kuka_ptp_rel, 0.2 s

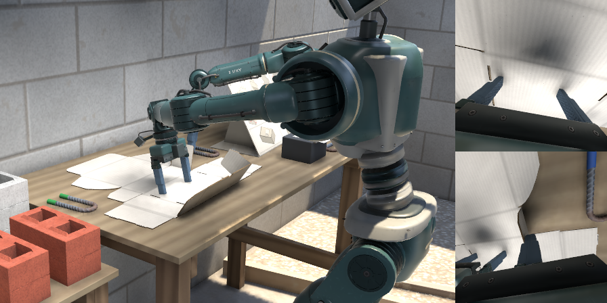R joints 88 21 -107 57 -73 69 -148, 595 -137 851, 1 16 -99, 1 -99 -16, 0. L joints 75 3 -92 45 -89 88 -138, 524 40 797, -25 0 -97, 1 -100 0, 109. Torso joints 371. Base. Camera -423 1324 1398, 49 -82 -30, -85 -53 4

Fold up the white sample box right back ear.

R: PTP_REL {A1 -1.47, A2 0.40, A3 2.25, A4 -0.20, A5 2.01, A6 -1.46, A7 -1.60}
R: GRIP(0.2)
L: PTP_REL {A1 -0.01, A2 -0.06, A3 -0.01, A4 -0.07, A5 -0.01, A6 0.00, A7 -0.01}
L: GRIP(110.0)
